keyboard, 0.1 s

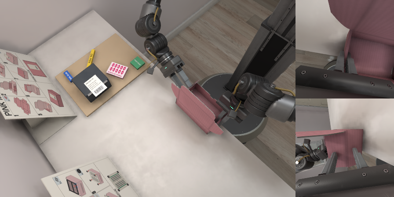R 96 794 397, 55 40 -73, -39 90 19, 45. L 225 829 256, -33 90 -27, -65 -1 76, 6. Base. Camera 864, -7 91 40, 100 7 0

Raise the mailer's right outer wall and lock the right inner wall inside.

R> d2 s2 L> x6
